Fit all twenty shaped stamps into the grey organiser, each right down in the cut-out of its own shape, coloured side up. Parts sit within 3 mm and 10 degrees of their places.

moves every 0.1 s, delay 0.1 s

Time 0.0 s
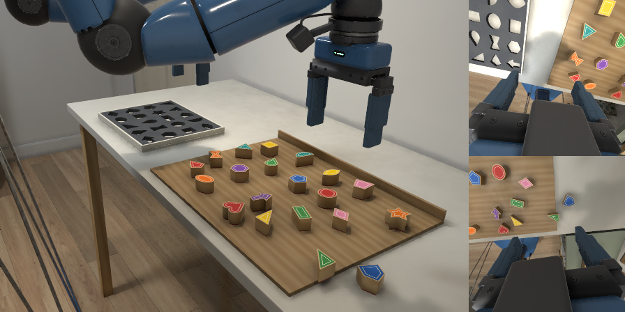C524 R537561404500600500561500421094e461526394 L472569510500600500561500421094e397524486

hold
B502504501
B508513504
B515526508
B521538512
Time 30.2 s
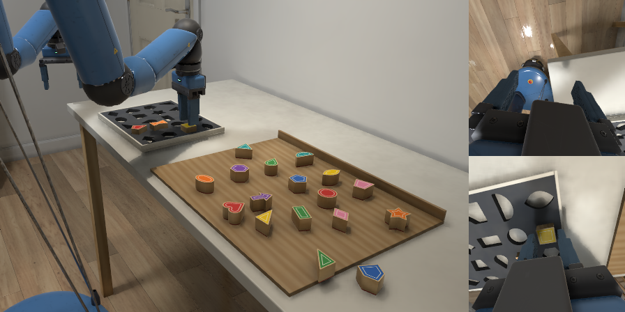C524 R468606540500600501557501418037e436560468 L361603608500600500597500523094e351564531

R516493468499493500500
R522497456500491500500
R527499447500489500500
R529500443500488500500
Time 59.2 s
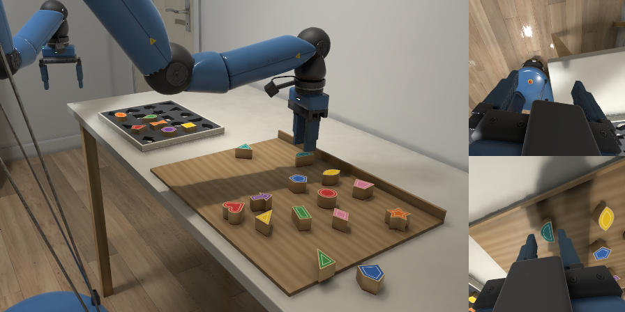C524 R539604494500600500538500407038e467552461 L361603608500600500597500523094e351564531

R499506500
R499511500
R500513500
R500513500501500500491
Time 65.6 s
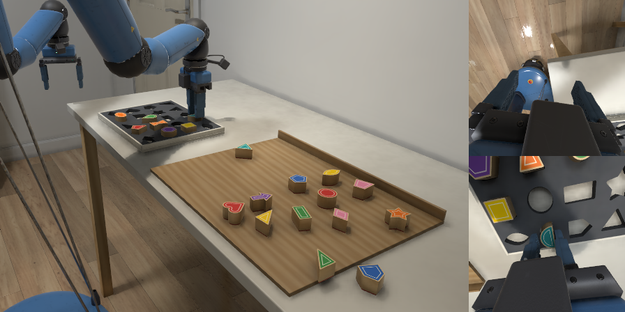C524 R471608561500600500442500582028e442550487 L361603608500600500597500523094e351564531

R504487477499512500500
R507492465500519500500
R510497451500526500500
R513499441500532500500
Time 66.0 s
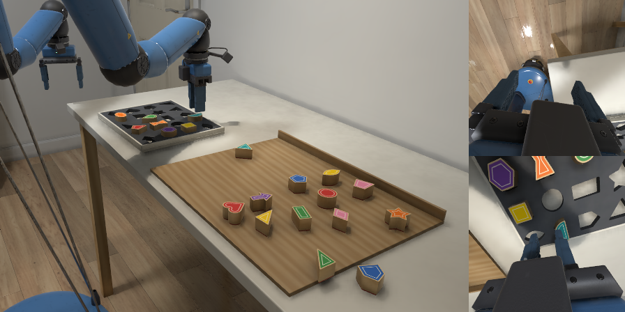C524 R473602552500600500458500591035e441555479 L361604608500600500597500523094e351564531

R514500438500534500500
R513501437499534500500
R513501437499535500500
R513501438499535500500
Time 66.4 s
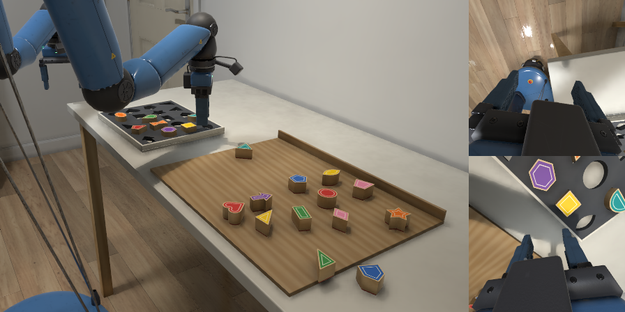C524 R479602525500600500506499600052e436562460 L361603608500600500597500523094e351564531

R513501438499534500500
R513500437500534500500
R513500437500535500500
R514501437499535500500
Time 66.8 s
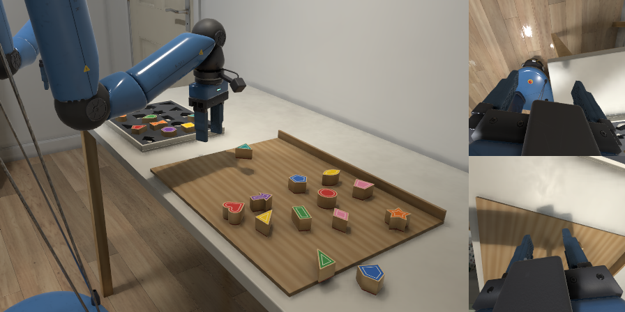C524 R484602498500600501556499583052e428565445 L361603608500600500597500523094e351564531

R514501437499534500500
R514500437499534500500
R514500437499535500500
R513501438499535500500
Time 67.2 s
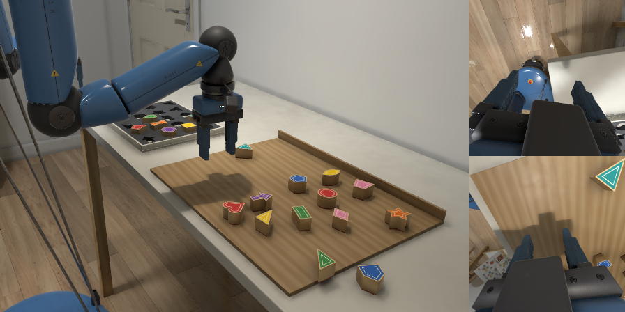C524 R490602471500600501590500544052e420565439 L361603608500600500597500523094e351564531

R513501440498533500500
R512501443498530500500
R510503452499526500500
R508505464499520500500
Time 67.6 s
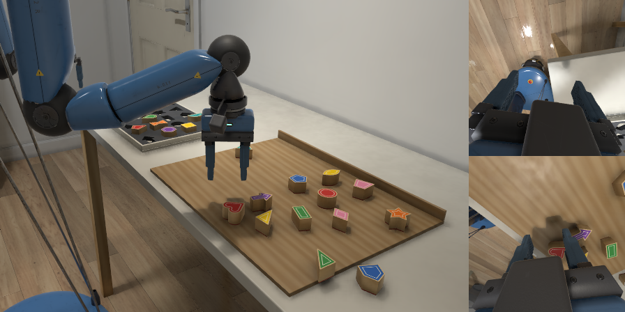C524 R496602445500600501600500496052e419565440 L361603608500600500597500523094e351564531

R506505477499512500500
R504505487499507500500
hold
R500501498
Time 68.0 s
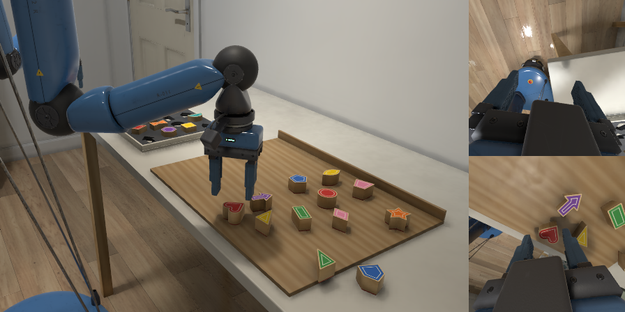C524 R498604434500600501597500474052e421565440 L361603608500600500597500523094e351564531

hold
hold
R500506500
R500512500
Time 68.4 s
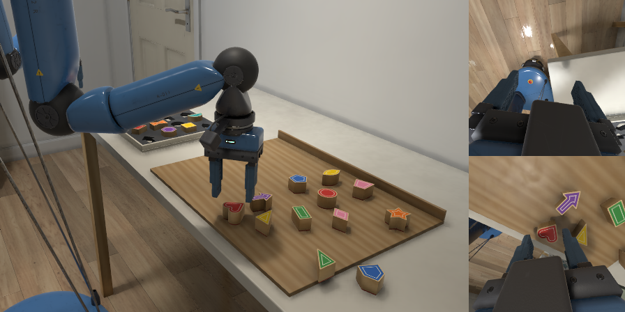C524 R498604433500600500597500474052e421565440 L361603608500600500597500523094e351564531

R500514500
R500514500500500500491
R500511500
R500506500
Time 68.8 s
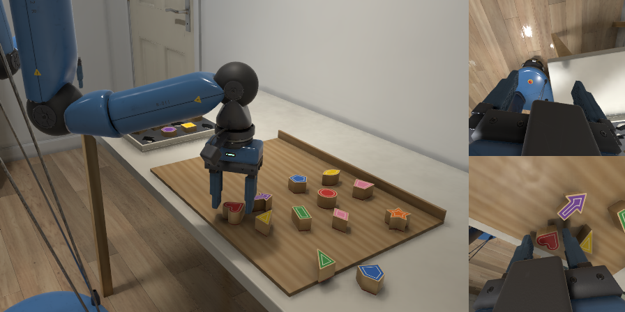C524 R498611433499600500597501474052e420565441 L361603608500600500597500523094e351564531

hold
R500500500
R500500500500500500492
hold
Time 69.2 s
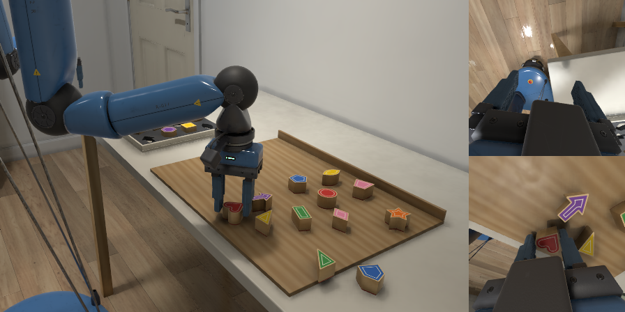C524 R498612433500600500597500474038e420565441 L361603608500600500597500523094e351564531

hold
hold
R500491500
R500482500
R498476504500499500500
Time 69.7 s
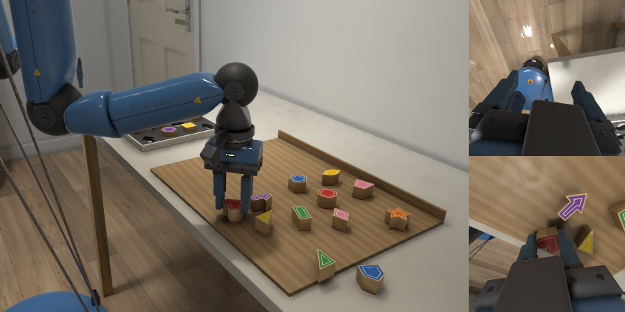C524 R498609433500600500597500474038e420565441 L361603608500600500597500523094e351564531

R495475510500497500500
R489482521500493500500
R482491532500490500500
R476497545500486500500
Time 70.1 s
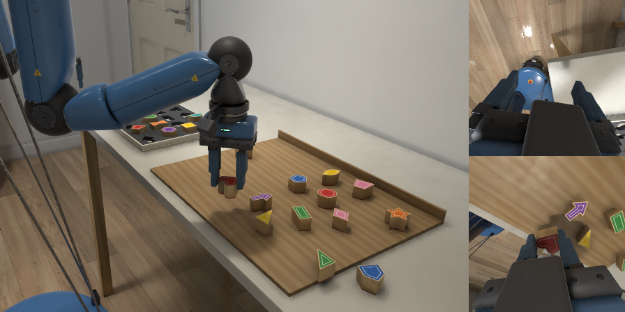C524 R495600440500600500598500481038e419565440 L361603608500600500597500523094e351564531

R471499555500482500500
R468500558501481500500
R468500558501482500500
R469501558501482501500
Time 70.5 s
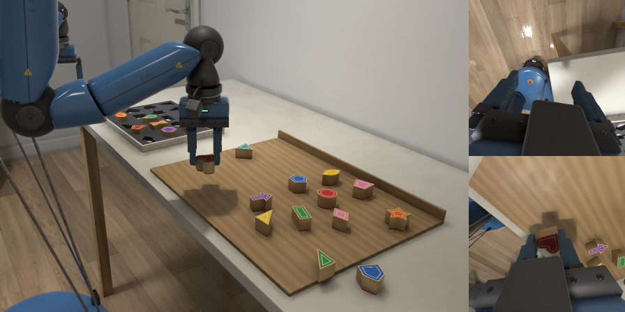C524 R482600464501600499600500507038e411564436 L361603608500600500597500523094e351564531

R469501559501481501500
R469500559501481501500
R469500559501481501500
R469500559501482500500
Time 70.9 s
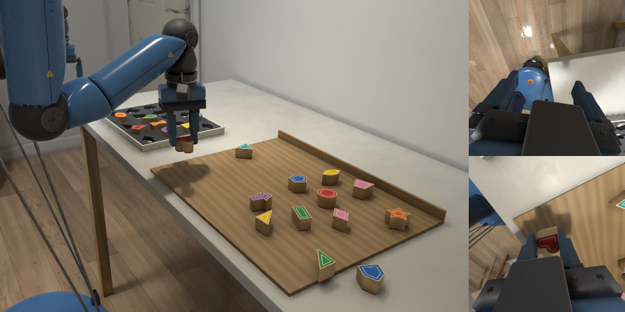C524 R468600489500600499594500535038e416565432 L361603608500600500597500523094e351564531

R468500559501482500500
R468500560501481501500
R469500560501481501500
R469500560501481501500
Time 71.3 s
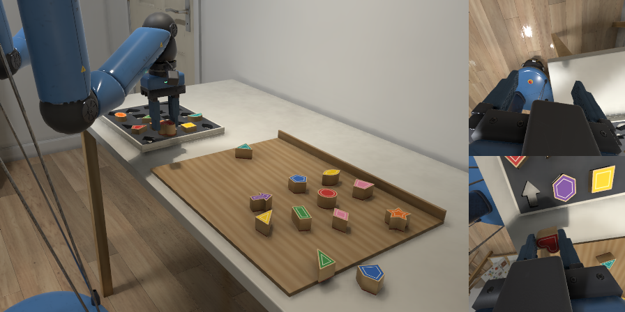C524 R454600515501600499580500560038e425565443 L361603608500600500597500523094e351564531

R469500559501481501500
R469499559501482501500
R469499560501482501500
R468500560501481501500
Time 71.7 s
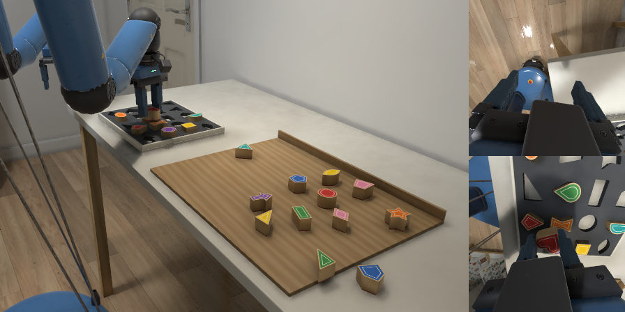C524 R441600541500600499561500580038e428562462 L361603608500600500597500523094e351564531

R469500559501481500500
R471499556501482500500
R472499552501484500500
R477501543501487500500
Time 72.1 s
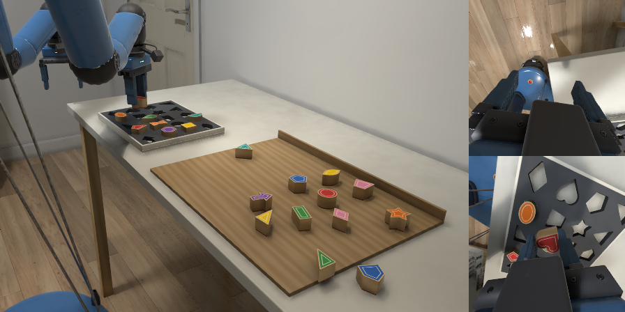C524 R427600566501600499537500593038e425554484 L361603608500600500597500523094e351564531

R483504533501489501500
R489506522501493501500
R494506513501496500500
R497504507
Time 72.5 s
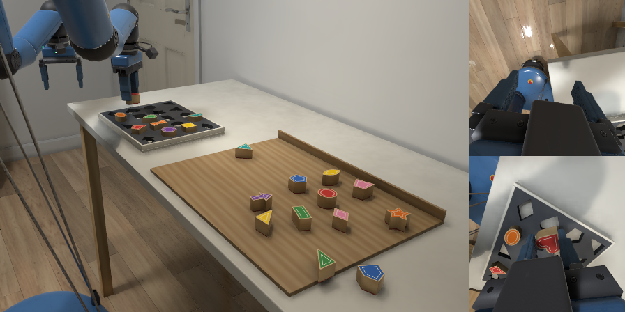C524 R420602578500600499523500597038e422545498 L361603608500600500597500523094e351564531

R499502503
hold
hold
hold
R500506500500499500500
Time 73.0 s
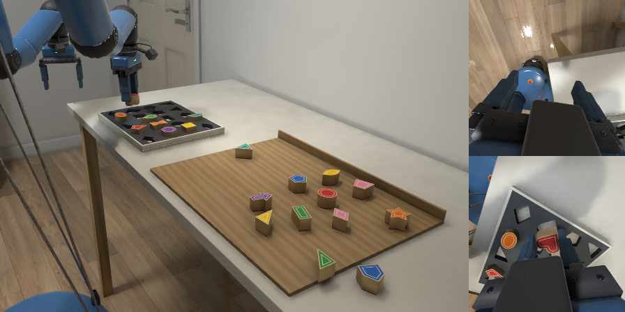C524 R420603580500600500522500597038e422543500 L361603608500600500597500523094e351564531

R500511500
R500512499
R500510500
R500509500
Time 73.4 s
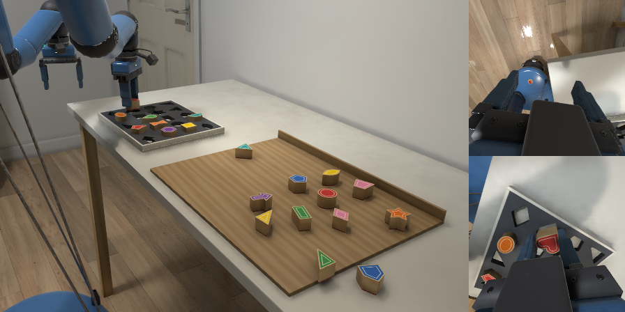C524 R420608579500600500522500598038e422543500 L361603608500600500597500523094e351564531

R500508500
R500507500
R500506500
hold
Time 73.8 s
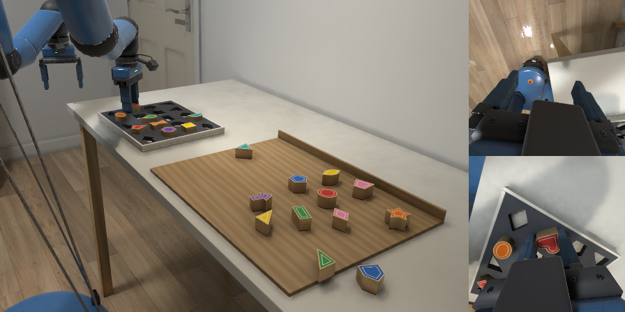C524 R420611580500600500522500598038e422543500 L361603608500600500597500523094e351564531

hold
R500500499
hold
R500500500500500500506
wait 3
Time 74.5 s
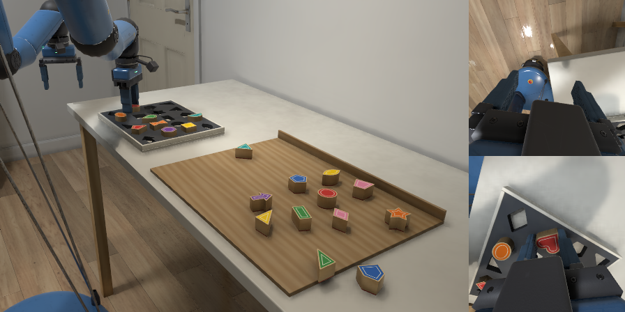C524 R420612580500600500522500598043e422543500 L361603608500600500597500523094e351564531

hold
hold
R500490499
R500481499
R502480496500501500500
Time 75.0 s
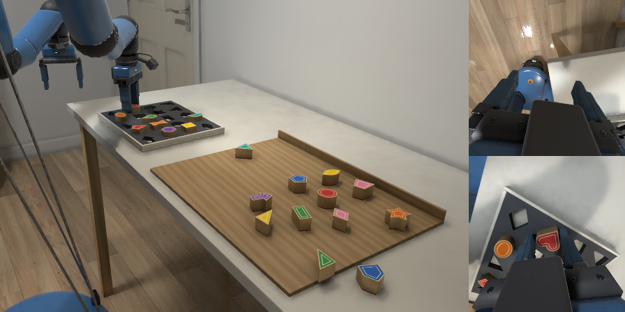C524 R420609580500600500522500598044e422543500 L361603608500600500597500523094e351564531

R506483491500502500514
R513487480500504500500
R521492469500506500500
R529497457499509500500
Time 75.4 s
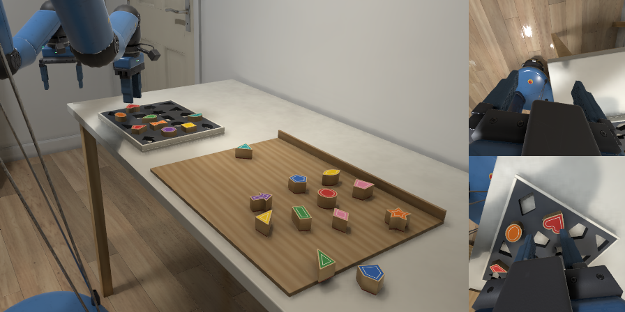C524 R424602573500600501526499597044e423547495 L361604608500600500597500523094e351564531

R535500449499511500500
R538501445500512500500
R537501444500512500500
R537501444499511500500
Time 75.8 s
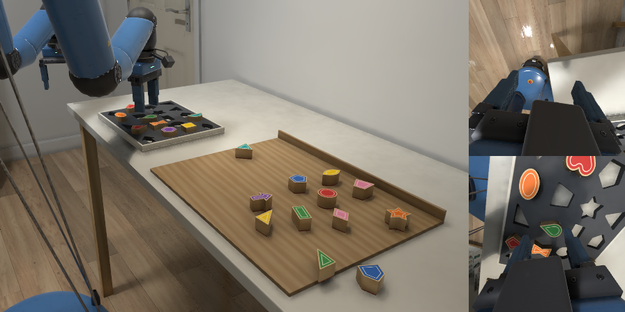C524 R439602551500600501542499591058e428558476 L361603608500600500597500523094e351564531

R537500444499511500500
R537500444499512500500
R538501444499512500500
R538501444499511500500
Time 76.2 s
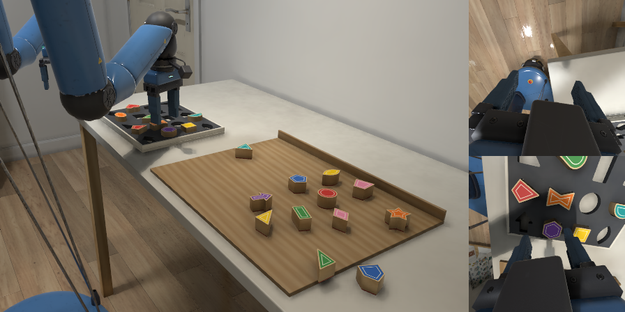C524 R455602527499600501557500582058e429564456 L361603608500600500597500523094e351564531

R538501445499511499500
R538501445499512499500
R537501444499512499500
R537500444499512499500
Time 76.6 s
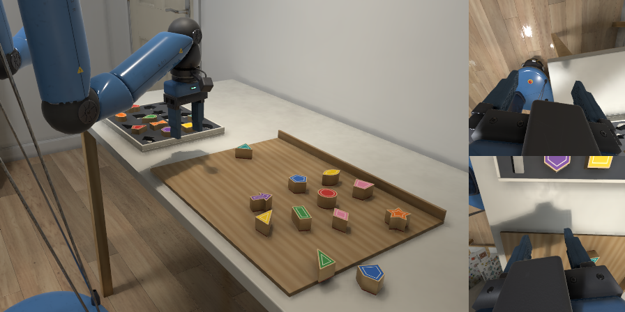C524 R472602503499600501570500571058e425565443 L361603608500600500597500523094e351564531

R538500444499511500500
R538500444499511500500
R538501444499512499500
R538501444499512499500
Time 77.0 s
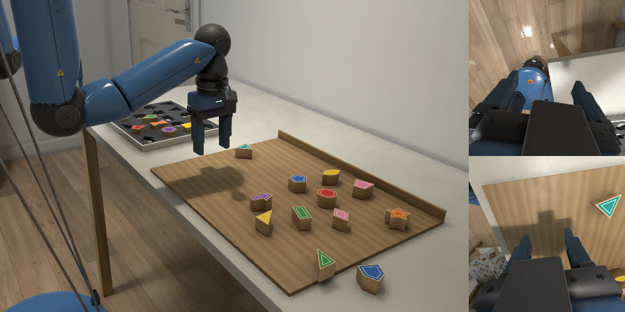C524 R488602478499600501581500558058e422565439 L361603608500600500597500523094e351564531

R538501445499511499500
R537500447499511499500
R534501449499511500500
R528503458499509500500
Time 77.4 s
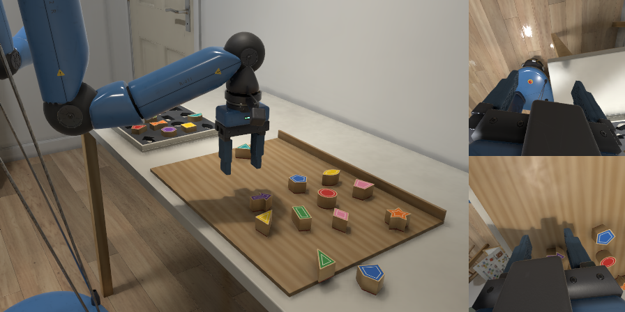C524 R504602455500600501590500543058e427565441 L361603608500600500597500523094e351564531

R522504468499506499500
R514505479498504499500
R508505488
R504503495
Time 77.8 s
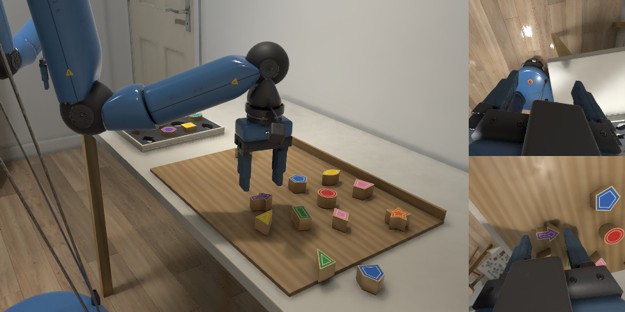C524 R512604443500600500594500535058e434565441 L361603608500600500597500523094e351564531

R501501499500501500500
hold
hold
R500506500
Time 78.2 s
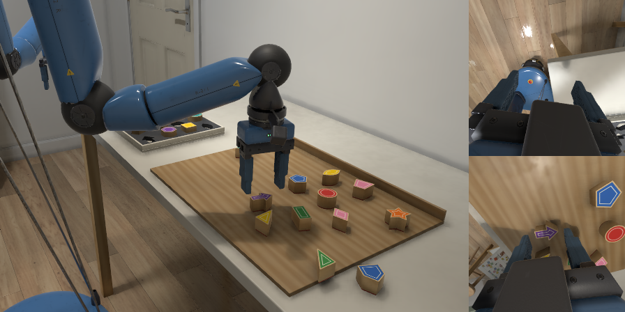C524 R512604442500600500594500535058e435565440 L361603608500600500597500523094e351564531

R500511500
R500514500
R500514500500500499491
R500510500
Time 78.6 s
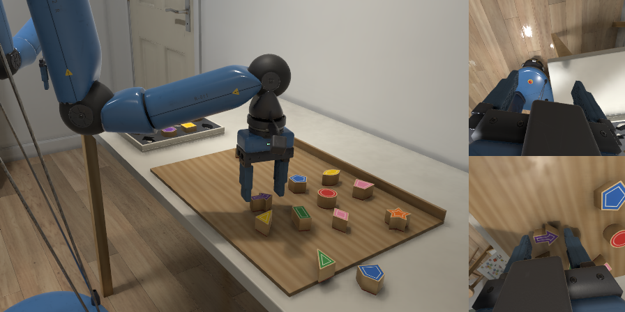C524 R512609442500600500594500535058e434565440 L361603608500600500597500523094e351564531

R500506500500500500500
hold
hold
R500500500500500500492
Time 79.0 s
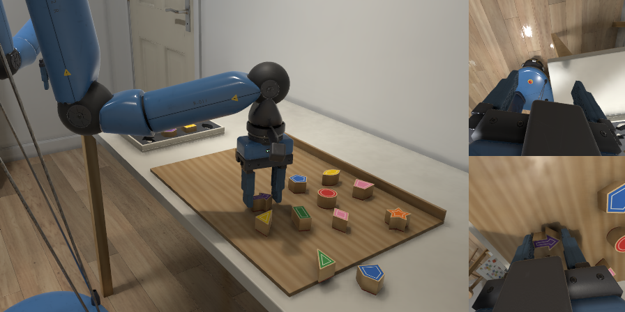C524 R512612442500600500594500535049e433565440 L361603608500600500597500523094e351564531

hold
hold
hold
R500491500
R499482500
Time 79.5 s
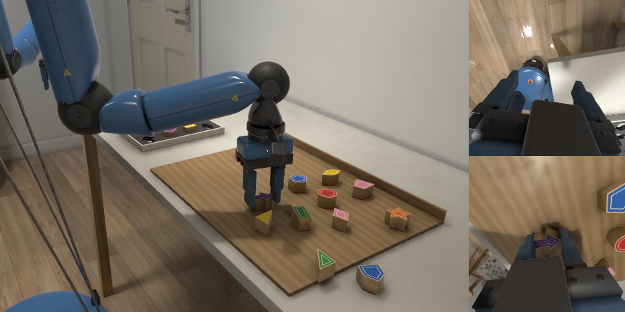C524 R512611442500600500594500535043e433565440 L361603608500600500597500523094e351564531

R497476503500498500500
R493475508500495500500
R485482518500488500500
R476491528500481500500
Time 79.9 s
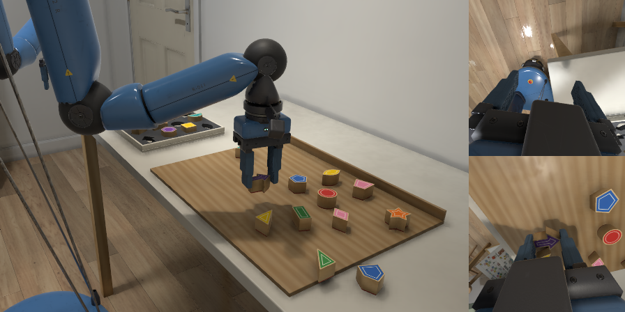C524 R510601445500600500592500540043e434565441 L361603608500600500597500523094e351564531

R467497539500475500500
R460499547500470500500
R457500549500468501500
R457500549501467501500
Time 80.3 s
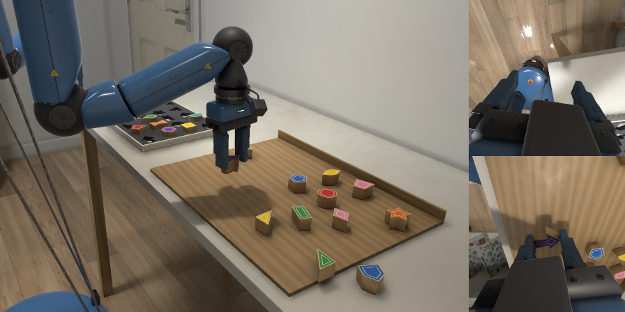C524 R495600463501600499568500573043e423565440 L361603608500600500597500523094e351564531

R458500550501467501500
R458500550501467501500
R458501550501468501500
R457501551501468501500
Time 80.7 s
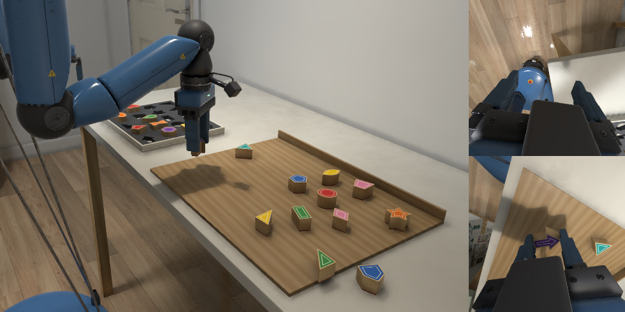C524 R476600485500600499525501597043e418565436 L361603608500600500597500523094e351564531

R457500551501467501500
R458500550501467501500
R460500548501469501500
R463500545501472501500
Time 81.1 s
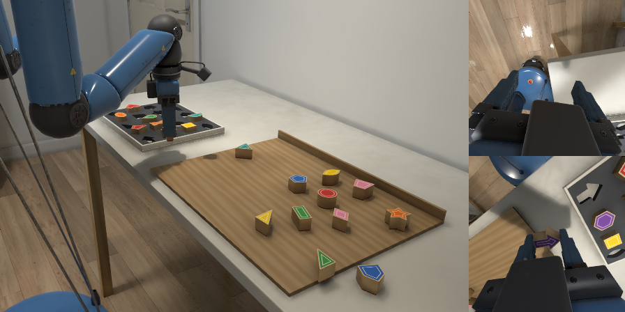C524 R457600506501600499476501597043e422565438 L361603608500600500597500523094e351564531

R469502537501476501500
R476504529501482501500
R484506519501488501500
R491506512501493500500
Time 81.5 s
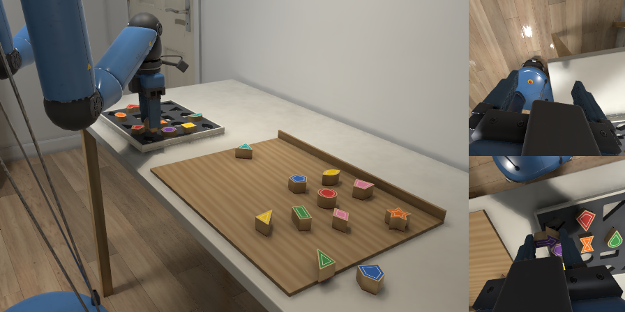C524 R445601521500600500446500584043e425565446 L361603608500600500597500523094e351564531

R496505506501497500500
hold
R500501501500499501500
hold
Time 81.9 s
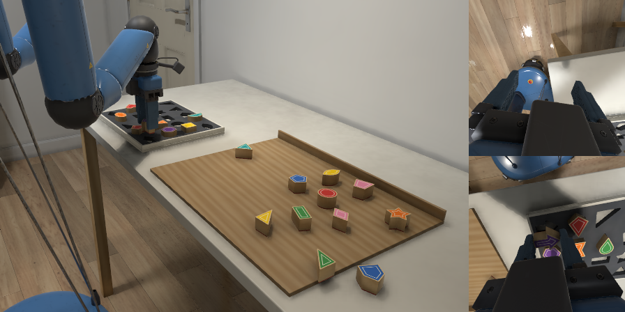C524 R443603523500600500442500581043e425565448 L361603608500600500597500523094e351564531

R500500500500500500500
hold
hold
R500505499500502500500
R500510499500503500500
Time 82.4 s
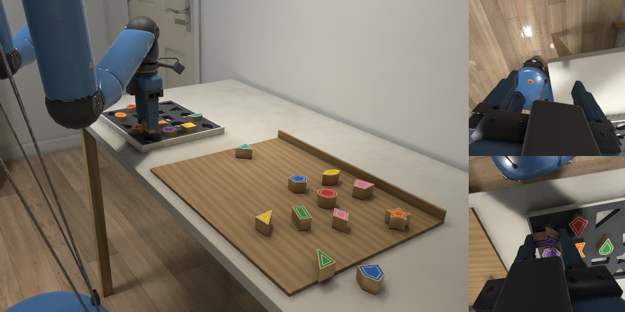C524 R443603523500600500441500581043e425565448 L361603608500600500597500523094e351564531

R500512499
R500511500
R500509500
R499508500
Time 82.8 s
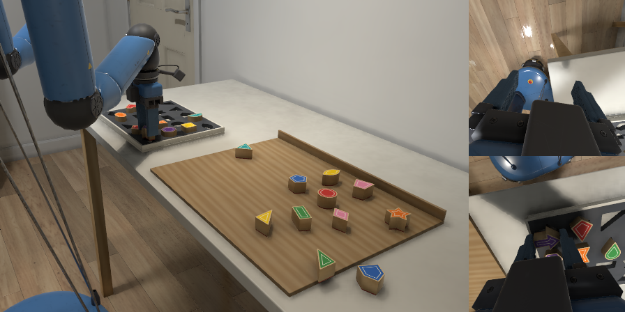C524 R443608523500600500444500583043e425565447 L361603608500600500597500523094e351564531

R499508499
R500506500
R500503500
hold
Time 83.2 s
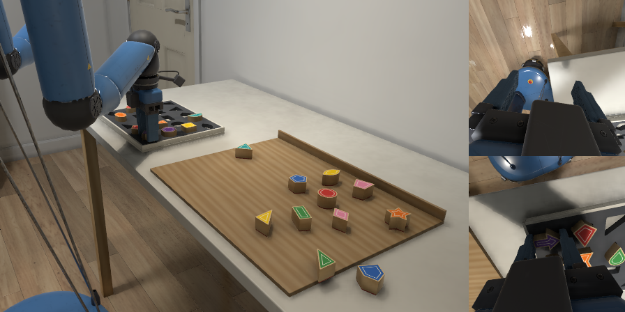C524 R443612523500600500443500582043e425565446 L361603608500600500597500523094e351564531

hold
R500500500500500500506
hold
hold
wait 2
